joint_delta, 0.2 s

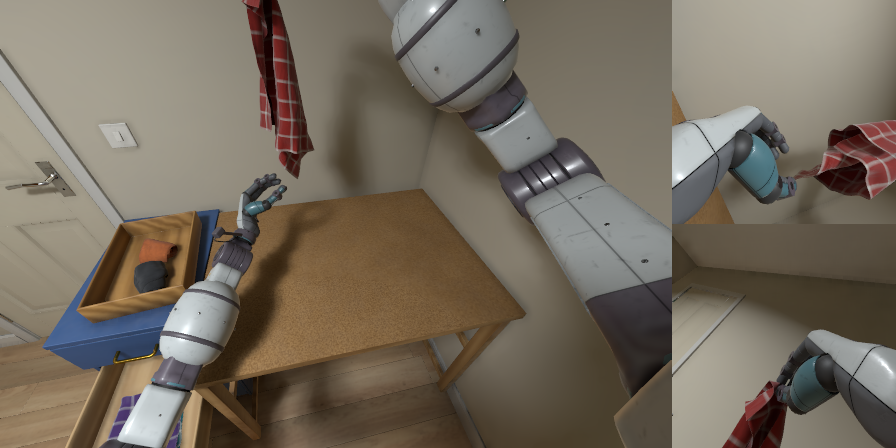R joints 94 32 -42 100 42 -43 30, 838 -17 1559, 72 48 -50, 42 28 87, 0, tips 23 52 151, 29 71 154, 6 70 154. L joints 40 15 -24 86 -20 11 150, 842 29 1090, 31 -85 42, -94 -35 0, 42, tips 21 -27 153, 30 -89 154, 6 -90 155. Torso joints 525. Base. Head -12 41. Camera 164 -17 1507, 74 -15 -66, -20 -98 0

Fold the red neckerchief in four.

R503501498496515507491500t501518493i500485494m501493497 L504492501488504513500501t500500500i500500500m500500500
